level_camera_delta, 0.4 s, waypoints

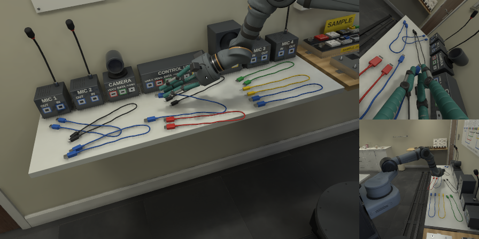R -110 539 840, -90 44 3, -44 -90 1, 19. Base. Camera 1389, -7 63 78, 99 11 0

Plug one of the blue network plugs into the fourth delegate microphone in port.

R643428534499556500490 B500500500
